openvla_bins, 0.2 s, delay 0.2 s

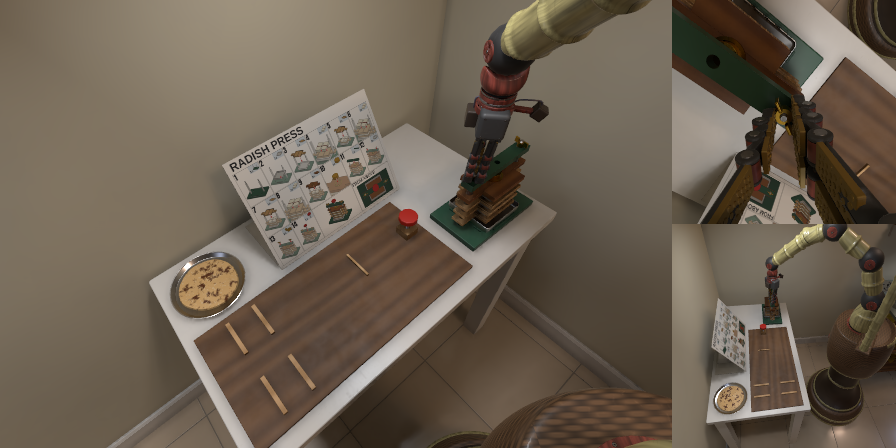R 309 -117 822, 7 62 78, -22 78 -59, 15. Camera 801, -8 -62 -78

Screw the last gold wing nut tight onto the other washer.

128 128 128 135 184 199 20
